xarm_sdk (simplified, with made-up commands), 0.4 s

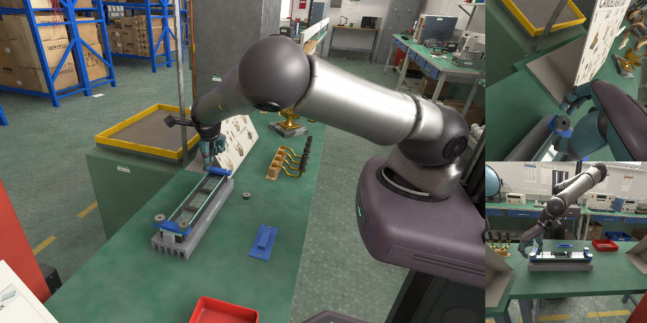R 588 -151 915, -1 1 -100, 28 -96 -2, 38, tips 15 20 124, 24 73 125, 7 73 125, -10 40 66, -21 39 59. Base. Camera 258 587 1376, 24 -84 -49, -95 -30 4
arm.set_servo_cartesian([587.5, -150.8, 914.8, -179.1, 0.5, 16.2])
arm.set_gripper_position(337)
arm.move_thumb(14.6, 20.3, 124.1)
arm.move_index(24.3, 73.5, 125.2)
arm.move_middle(6.7, 73.3, 125.2)
arm.move_ring(-10.2, 39.9, 66.0)
arm.move_little(-21.5, 38.9, 59.5)
base.move(0.0, 0.0, 0.0)

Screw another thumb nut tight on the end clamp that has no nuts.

arm.set_servo_cartesian([586.2, -150.9, 916.0, -180.1, 0.0, 27.6])
arm.set_gripper_position(336)
arm.move_thumb(14.7, 19.7, 124.2)
arm.move_index(23.8, 73.9, 125.2)
arm.move_ring(-10.3, 40.6, 65.3)
arm.move_little(-21.2, 38.9, 59.5)
